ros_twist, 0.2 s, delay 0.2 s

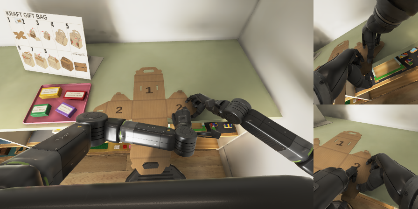R 394 -175 815, 0 53 -85, 100 1 0, 52, tips 17 0 124, 15 92 126, 6 44 74, -10 41 66, -22 39 59. L 331 -152 800, 18 -21 -96, -98 -1 -18, 29, tips 16 -17 107, 16 -77 107, 6 -44 74, -10 -40 66, -21 -39 60. Base. Head -2 57. Camera 72 -5 1389, 52 -2 -85, -4 -100 0

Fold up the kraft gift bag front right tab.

right_twist: {linear: {x: 0.000, y: 0.000, z: 0.000}, angular: {x: 0.00, y: 0.00, z: 0.00}}
right_gripper: {position: 0.049}
right_thumb: {thumb_x: 0.000, thumb_y: 0.000, thumb_z: 0.000}
right_index: {index_x: 0.000, index_y: 0.000, index_z: 0.000}
right_middle: {middle_x: 0.000, middle_y: 0.000, middle_z: 0.000}
right_ring: {ring_x: 0.000, ring_y: 0.000, ring_z: 0.000}
right_little: {little_x: 0.000, little_y: 0.000, little_z: 0.000}
left_twist: {linear: {x: 0.043, y: -0.001, z: -0.001}, angular: {x: -0.01, y: 0.18, z: 0.00}}
left_gripper: {position: 0.028}
left_thumb: {thumb_x: 0.000, thumb_y: 0.000, thumb_z: 0.000}
left_index: {index_x: 0.000, index_y: 0.000, index_z: 0.000}
left_middle: {middle_x: 0.000, middle_y: 0.000, middle_z: 0.000}
left_ring: {ring_x: 0.000, ring_y: 0.000, ring_z: 0.000}
left_little: {little_x: 0.000, little_y: 0.000, little_z: 0.000}
cmd_vel: {linear: {x: 0.000, y: 0.000}, angular: {z: 0.00}}
head: {pan: 0.00, tilt: 0.00}
